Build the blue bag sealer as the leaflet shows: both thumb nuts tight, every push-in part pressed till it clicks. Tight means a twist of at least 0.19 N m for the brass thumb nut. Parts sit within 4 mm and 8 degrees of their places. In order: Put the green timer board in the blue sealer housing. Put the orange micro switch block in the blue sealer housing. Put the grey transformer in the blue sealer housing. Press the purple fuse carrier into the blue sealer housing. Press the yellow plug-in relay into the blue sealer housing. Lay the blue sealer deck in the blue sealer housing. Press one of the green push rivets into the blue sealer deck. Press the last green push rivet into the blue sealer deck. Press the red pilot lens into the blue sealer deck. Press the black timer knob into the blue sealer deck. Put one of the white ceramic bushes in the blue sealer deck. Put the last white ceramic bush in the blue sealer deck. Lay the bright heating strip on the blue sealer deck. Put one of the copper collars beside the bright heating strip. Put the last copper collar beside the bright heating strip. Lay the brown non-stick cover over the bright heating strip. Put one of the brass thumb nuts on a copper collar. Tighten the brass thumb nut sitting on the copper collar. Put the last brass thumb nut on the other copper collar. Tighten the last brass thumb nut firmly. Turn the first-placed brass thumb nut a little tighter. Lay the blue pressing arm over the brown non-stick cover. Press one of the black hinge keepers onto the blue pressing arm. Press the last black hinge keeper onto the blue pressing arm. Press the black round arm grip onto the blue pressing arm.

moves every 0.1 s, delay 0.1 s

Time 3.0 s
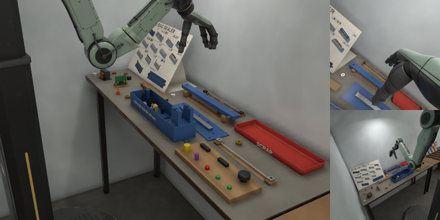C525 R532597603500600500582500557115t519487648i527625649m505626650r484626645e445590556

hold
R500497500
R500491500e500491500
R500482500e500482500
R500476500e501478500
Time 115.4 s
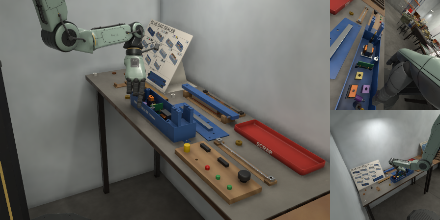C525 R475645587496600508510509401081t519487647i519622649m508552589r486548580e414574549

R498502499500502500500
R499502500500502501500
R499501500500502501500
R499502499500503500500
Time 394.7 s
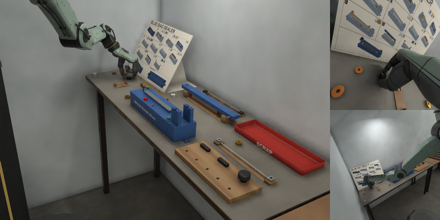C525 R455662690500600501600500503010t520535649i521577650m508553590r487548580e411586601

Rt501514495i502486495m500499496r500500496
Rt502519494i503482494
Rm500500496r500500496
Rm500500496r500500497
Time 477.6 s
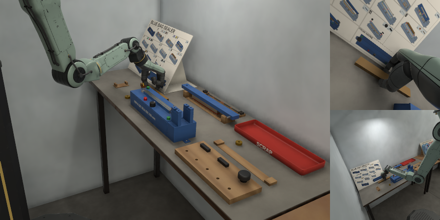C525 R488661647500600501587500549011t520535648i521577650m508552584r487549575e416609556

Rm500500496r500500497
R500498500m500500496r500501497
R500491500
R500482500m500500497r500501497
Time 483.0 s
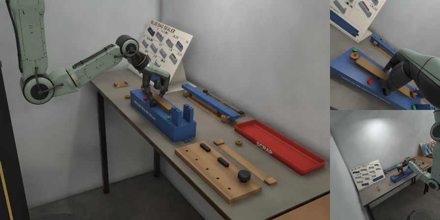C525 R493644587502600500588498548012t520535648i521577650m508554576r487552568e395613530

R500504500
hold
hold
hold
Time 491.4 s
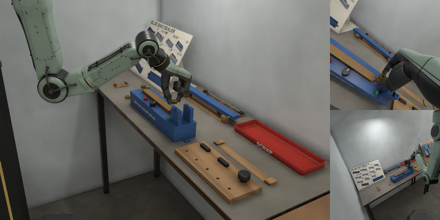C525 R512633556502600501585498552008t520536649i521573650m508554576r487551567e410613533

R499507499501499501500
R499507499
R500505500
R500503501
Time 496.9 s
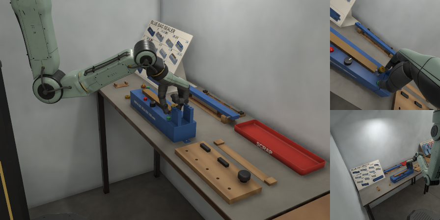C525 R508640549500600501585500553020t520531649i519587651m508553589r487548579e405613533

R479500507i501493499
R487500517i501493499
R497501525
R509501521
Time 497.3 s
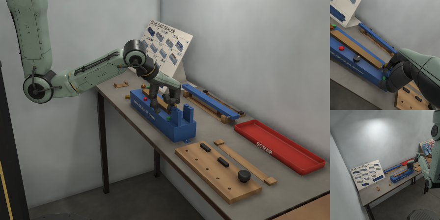C525 R501640550500600501585500552015t520530649i521577649m508553589r487548579e398613533

R518501511i499504501
R520500500i499506501
R519500493i498508501
R517499493i497509502
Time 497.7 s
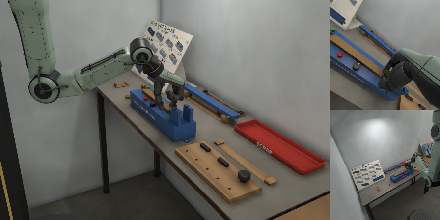C525 R506640556499600501584500554014t520531649i522575649m508553589r487548579e403613533

R513500497i497503500
hold
R501500502i500498500
hold
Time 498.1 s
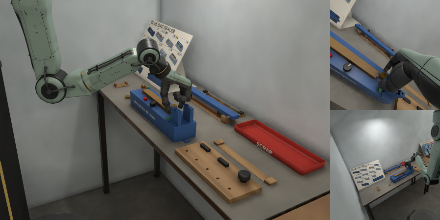C525 R511640555499600501585500553019t520531649i520584650m508553589r487548579e408613533

hold
Ri500498499
hold
hold
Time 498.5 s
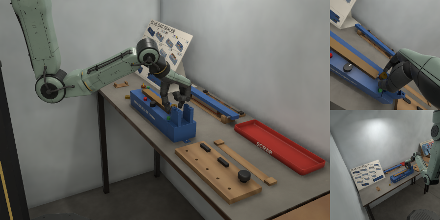C525 R511640555500600500585500553018t520531649i520583650m508553589r487548579e408613533

hold
hold
hold
R497499490
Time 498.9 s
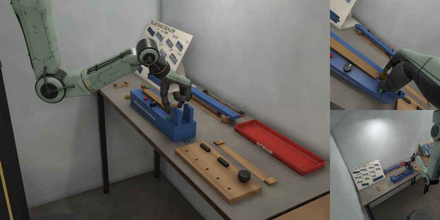C525 R511640555500600500585500553018t520531649i520581650m508553589r487548579e408613533

R493499481
R489500481
R484500487
R480500497
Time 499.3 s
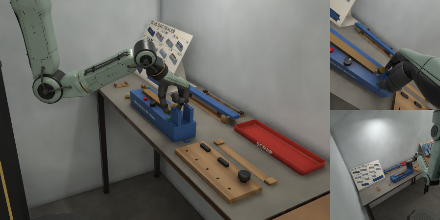C525 R509640549500600501585499553019t520531649i520585650m508553589r487548579e405613533

R479500507i501494500
R485501518i501494500
R495502525
R509501521
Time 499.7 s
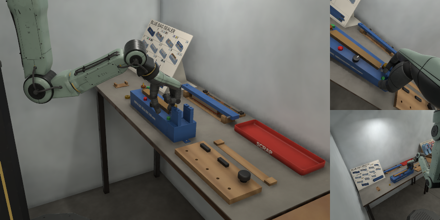C525 R501639550500600501585499552016t520531649i521577649m508553589r487548579e398613533

R518501512i499505501
R520500501i499506501
R518500492i498508501
R514499483i497510501
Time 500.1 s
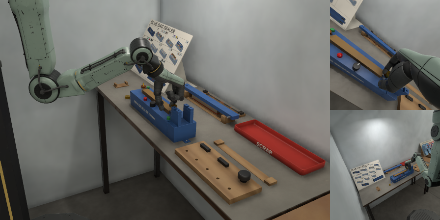C525 R506640556499600501584500554014t520531649i522575649m508553589r487548579e403613533

R506500478
R495500481
R485500488i500497500
R480500498i500496499
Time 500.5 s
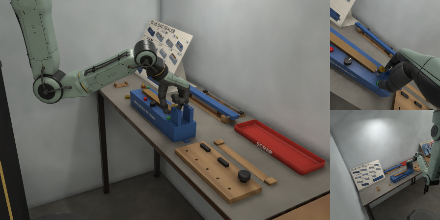C525 R509640549500600501585500553020t520531649i519586650m508553589r487548579e405613533

R480500508i500495499
R487501518i501495499
R497501525i500499500
R509501521i499502501
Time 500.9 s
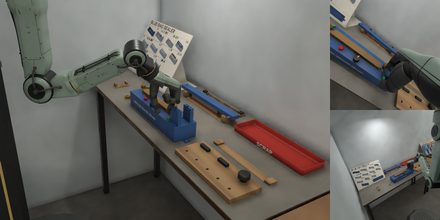C525 R501640550500600501585500552016t520530649i521578649m508553589r487548579e398613533

R518501513i499505501
R521500501i498507502
R519500493i498509502
R517500493i497510502
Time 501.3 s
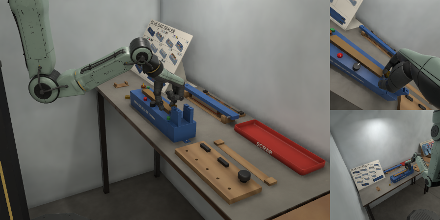C525 R506640556499600501584500554015t520531649i522576649m508553589r487548579e403613533

R512501497i498503500
R506500501i500500499
R501499503i500498499
Ri501497499
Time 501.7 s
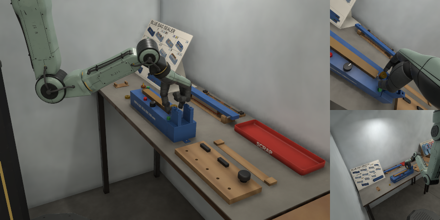C525 R511640555499600501585500553019t520531649i519585651m508553589r487548579e408613533

Ri500498500
hold
hold
R500500500
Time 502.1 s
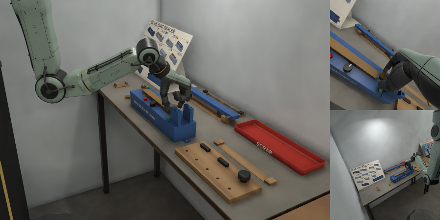C525 R511640555500600500585500553018t520531649i520582650m508553589r487548579e408613533

hold
R500500498
R497500490
R494499482
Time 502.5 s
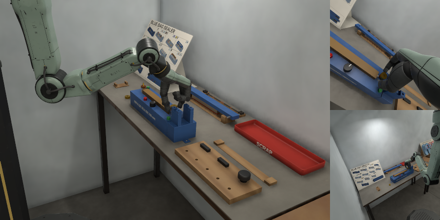C525 R511640555500600500585500553018t520531649i520582650m508553589r487548579e408613533

R489499482
R484500487
R480501496i501496499
R479501507i501494499
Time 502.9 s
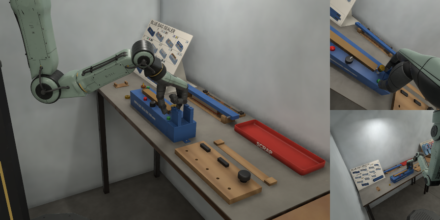C525 R507640548500600501585499553020t520531649i519587651m508553589r487548579e404613533

R485501518i501493499
R495501525i501498500
R509501521i500502500
R518501513i499504501
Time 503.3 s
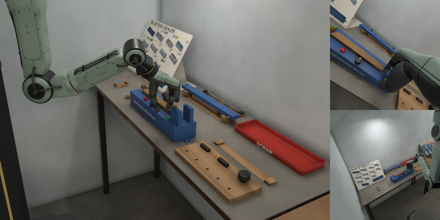C525 R501639553500600500585500552015t520530649i521576649m508553589r487548579e398613533

R520500501i499505501
R518500493i498507502
R516500493i497508501
R512501497500498500500t500501500i498500500
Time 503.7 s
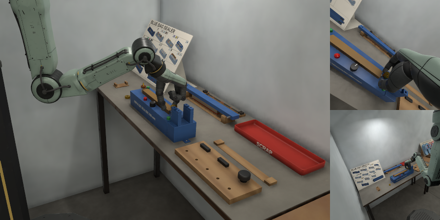C525 R508640556500600500584500554018t520531649i521582650m508553589r487548579e405613533

R506500500500485500500i500498500
R501500502500471499500i500498500
R500500502500464499500
R500500501500460500500
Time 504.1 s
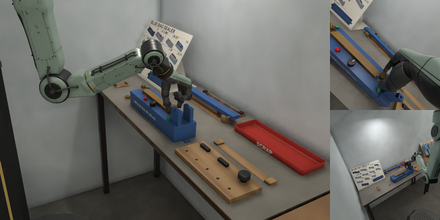C525 R511640555500600500570500571017t520531649i520582650m508553589r487548579e413613532

R501499499500464501500t500502500i501496500
R501499499500481501500t500506500i501493500
Rt499509500i501490500
R499500500500502500500t499509500i501494500
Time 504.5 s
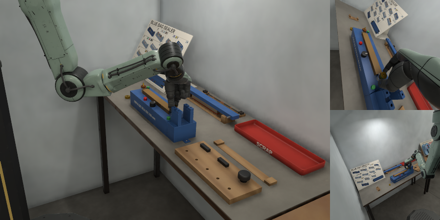C525 R511640555500600500530500595012t521534649i521578650m508553589r487548579e426610531

R499500500500503500500t500503499i501494498
R500500500500503501500t502513495i503484494m500500497r500500497
R500501500500509501500t503522491i504474489m500500496r500500496
R499500500500524500500t503524491i504473489
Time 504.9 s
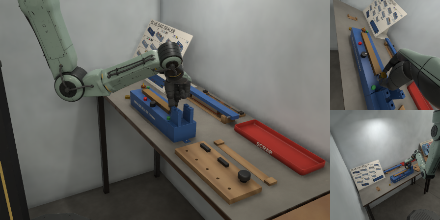C525 R511640555500600500533500594008t519537649i521576650m508553589r487548579e425610531

R499499500500536499500t503525491i505473490m500500496r500500497
R499499500500539499500m500500496r500500497
R499499500500537500500r500500497
R499499500500535500500t507525491m500500496r500501497
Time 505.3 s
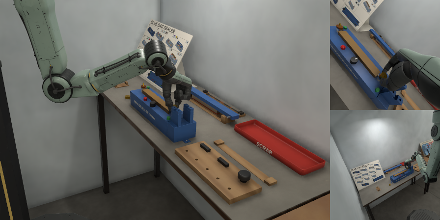C525 R511640555499600500572500569006t517539648i524574650m508553583r487549574e413613533

R499499500499533499500t509525491m500500496r500501497
R499499500499532499500
R500499501500531500500t511525491m500500497r500501497
R500499501500531500500
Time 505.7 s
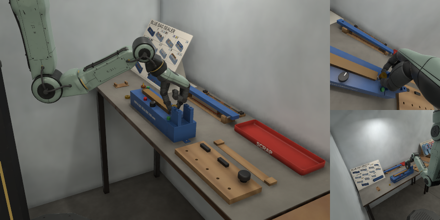C525 R511640555499600500597501524005t515539647i526573650m508553579r487550570e403613533

R500499501499531500500t512526491m500501497
R500499501499528500500r500502499
R500499501499517500500
hold
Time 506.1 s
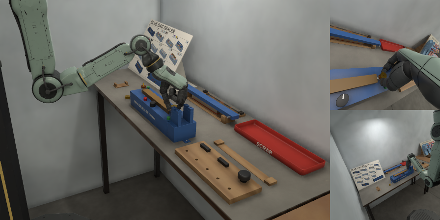C525 R511640555500600500598501479006t518538648i526573650m508554576r487551568e403613534

hold
R501499502500500500500t511525491
R501499502500501500500t505512497i499487496
R500499502500502500500t499500500i500501500
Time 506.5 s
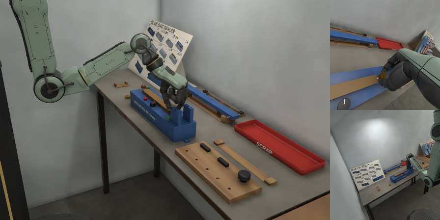C525 R511640555500600500597500474006t518538648i526573650m508554575r487552568e404613534

R500500502500502500500t499500500
R501500501500502500500t500499500
R500500501500502500500i501500500
R500497501500502500500t501499500i500501500
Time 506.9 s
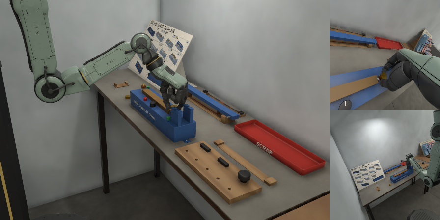C525 R511640555500600500596500471010t516536648i526575650m508554575r487552568e405613534

R500483500t501495500i499505500m500500501r500499501
R499470501t501498500i498503500m500499505r500498504
R493472510500496500500t501496500i497505500m500499506r500498505
R485482522500492501500t501495500i496506500m500498508r500499506
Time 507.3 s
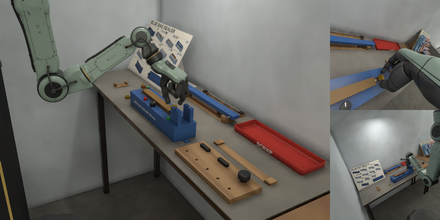C525 R511633555500600500595500469015t518533648i525579650m508554577r487551569e407613535

R477492533500489501500t501495500m500500507r500499506
R471500541500486500500i497503499m500500507r500499506
R468503544500485500500
R468503544501485501500m500500503r500499503
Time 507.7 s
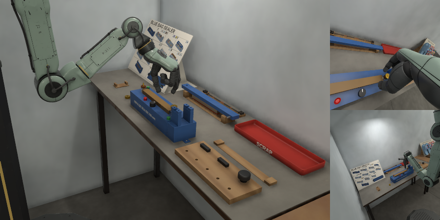C525 R501628569500600499599500485021t519528648i521584650m508553586r487549577e404613535

R469504544501484501500
R470504545501484501500
R469504544501485501500
R468503544501485501500
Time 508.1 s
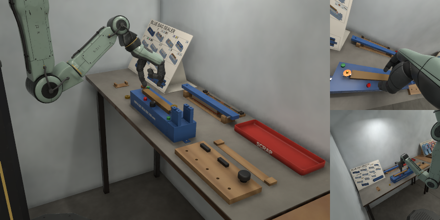C525 R487630588500600499600500508022t519528648i520584650m508552589r487548580e400613532

R469503545501484501500
R470505544501484501500
R471512541501486501500
R474521537501487501500
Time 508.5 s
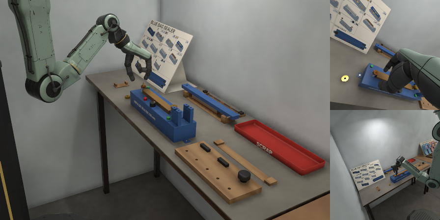C525 R473631608500600499595500531022t519528648i520584650m508552589r487548580e401613533

R478532532501489501500
R481540526501491501500
R487541517501494500500
R493535509502497500500
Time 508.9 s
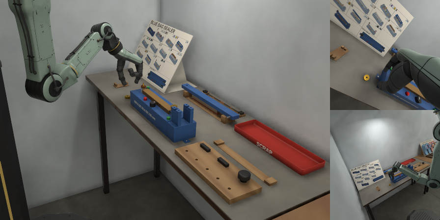C525 R463644622500600498588501547022t519528648i520584650m508552589r487548580e400613532

R497520504
R500507501
hold
R500501499
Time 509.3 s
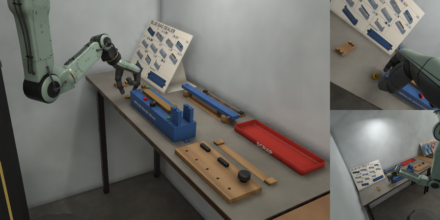C525 R461653625500600500587500549022t519528648i520584650m508552589r487548580e399613531

hold
hold
hold
R497508506500499500500
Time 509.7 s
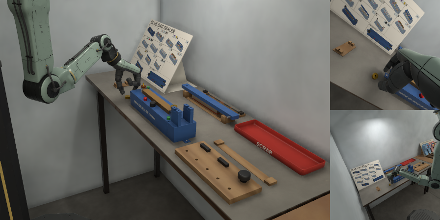C525 R461654624500600500587500549022t519528648i520584650m508552589r487548580e399613530

R494515512
R495516510
R498514505t501501500
R499510502t501505500i500497500
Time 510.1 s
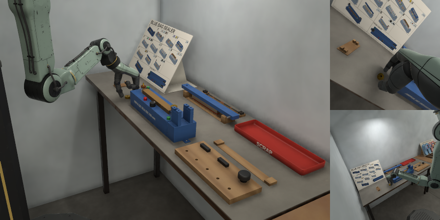C525 R460660628500600500587500550022t519528648i520584650m508552589r487548580e400613531

R500506500t500508500i500493500
Rt500510500i501490500
Rt500510500i501490500
Rt500501500i500498500
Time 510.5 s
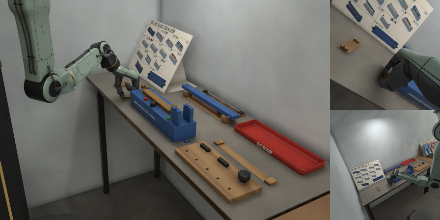C525 R460662628500600500587500550010t519536648i521577650m508552589r487548580e400613531

Rt501505498i501495498m500500498r500500498
Rt501509497i501490497m500500496r500500496
Rt501511497
Ri502490497m500500496r500500496
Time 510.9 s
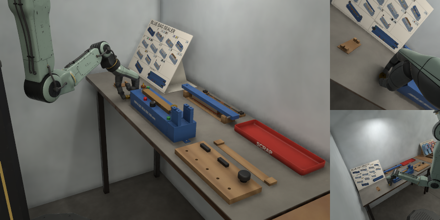C525 R460662628500600500587500550008t520538648i521576649m508553586r487548577e400613531

Rt501511497i502489497m500500496r500500497
Rm500500496r500500497
Rm500500496r500500497
R500499500m500500496r500501497
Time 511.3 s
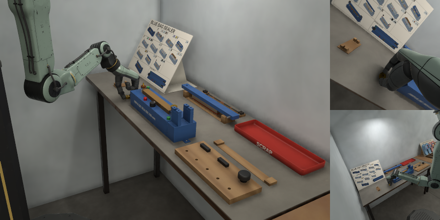C525 R459662628500600500587500550007t520538648i521575649m508553582r487548573e400613531

R500493500
R500485500m500500497r500501497
R501476500
R503470498m500501498r500501498
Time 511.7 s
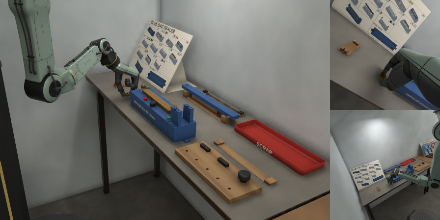C525 R459657628500600500587500550007t520538648i521575650m509553578r487549570e400613531

R510467492500499500500
R517466485r499502499
R521465481500499500500
R523467480
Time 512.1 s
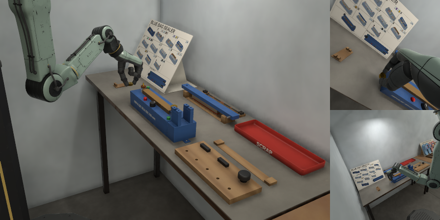C525 R465642624500600501586499551008t520538648i521575650m509554576r486551568e400613533

R525472478500499499500
R526479478
R522493481499499499500
R516504487
